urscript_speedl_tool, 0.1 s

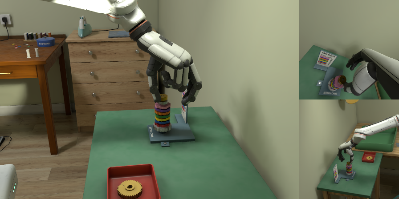R 61 319 780, 0 100 0, 98 0 -21, 58, tips 14 28 176, 34 107 178, 9 107 178, -14 57 94, -31 55 85. Base. Camera 454, 0 39 92, 100 1 0

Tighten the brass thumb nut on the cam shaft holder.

speedl(in_tool([0.082, 0.032, -0.002, 0.00, 0.00, 0.00]), a=5)
rq_move(139)
set_thumb([0.012, -0.005, -0.003])
set_index([0.000, 0.000, 0.000])
set_middle([0.000, 0.000, 0.000])
set_ring([0.000, 0.000, 0.000])
set_little([0.000, 0.000, 0.000])
set_base([0.000, 0.000, 0.00])
